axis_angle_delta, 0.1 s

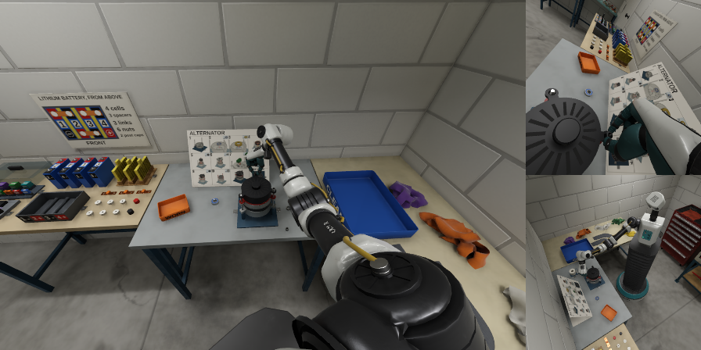R 594 -415 182, -1 0 -100, 83 55 -1, 2, tips 17 33 124, 16 57 125, 7 44 65, -10 41 58, -22 40 53. Base. Head -37 41. Camera 61 -56 733, 60 -45 -66, -60 -80 0

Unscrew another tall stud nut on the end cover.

position: -0.1 -0.1 0.0; rotation: 0.00 0.00 -1.00 21.0; gripper: 0.4; thumb: -0.1 -0.2 0.0; index: -0.1 0.3 0.0; middle: 0.0 0.0 0.1; ring: 0.0 -0.1 0.1; little: 0.0 -0.1 0.0
base: 0.0 0.0 0.0
